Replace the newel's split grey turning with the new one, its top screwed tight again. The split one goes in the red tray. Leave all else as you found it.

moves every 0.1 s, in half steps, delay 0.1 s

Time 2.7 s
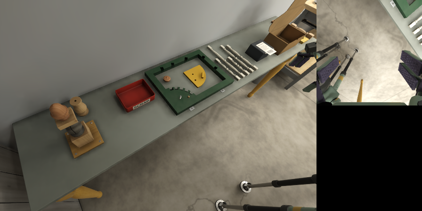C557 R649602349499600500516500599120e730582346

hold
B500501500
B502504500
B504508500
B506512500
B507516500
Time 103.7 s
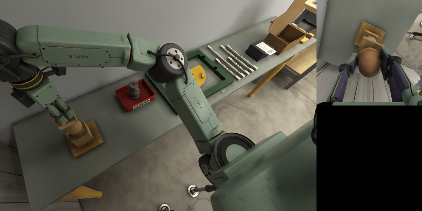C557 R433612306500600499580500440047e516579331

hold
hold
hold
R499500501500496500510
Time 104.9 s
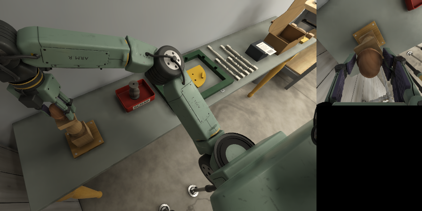C557 R433612306500600500597500524057e513584333

R500502500500392500500
R500500500500392500500
R500500500500394500500
R500500500500394500500
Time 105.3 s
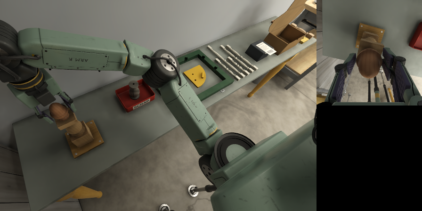C557 R433612306500600500551500586057e511588334

R500500500500396500500
R500500500500394500500
R500500500500394500500
R500500500500394500500e499502499
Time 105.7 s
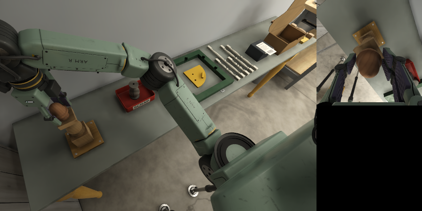C557 R433612306500600499467501594057e509591334

R500500500500392500500
R500500500500392500500e501498499
R500500500500396500500
R500500500500396500500e500498500
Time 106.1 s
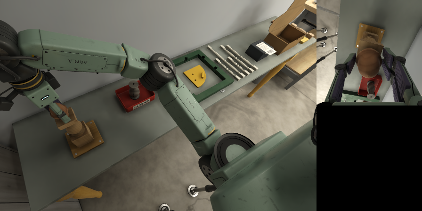C557 R433612306500600500415500552057e509591334

R500500500500392500500
R500500500500392500500e503498500
R500500500500394500500
R500500500500396500500e503498500
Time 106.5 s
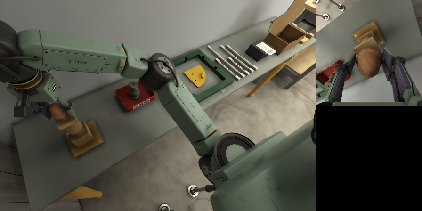C557 R433612306500600500403500476057e509591334

R500500500500394500500
R500500500500392500500e500498500
R500500500500398500500
R500500500500414500500e503496500
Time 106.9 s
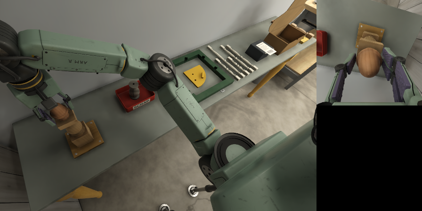C557 R433612306500600500448500415057e509592334

R500500500500440500484
R500500500500470500500
R500500500500498500500
R500500500500526500500
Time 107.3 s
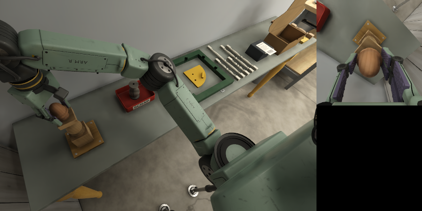C557 R433612306500600500469500405048e509591334

R500500500500552500500
R500500500500578500500
R500500500500596500500
R500500500500604500500
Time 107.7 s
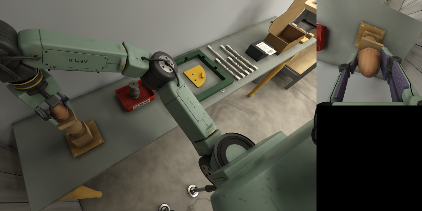C557 R434612306500600500427500431047e511589334

R500500500500608500500
R500500500500608500500
R500500500500606500500
R500500500501606499500
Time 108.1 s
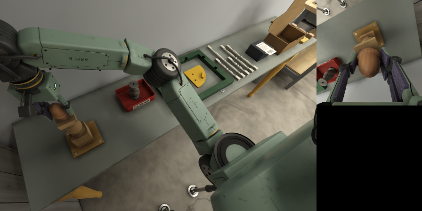C557 R434612306500600500400500504047e513585333

R499500499501606499500
R499500499500608500500
R499500499500606500500
R500500500500606500500e506486495
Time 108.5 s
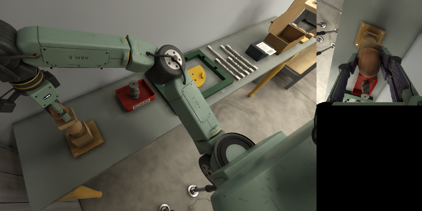C557 R434612306500600500431500573047e515581332

R499500501500606500500e500496497
R497500500500608500500
R497500500500608500500e497502500
R497500500500606500500
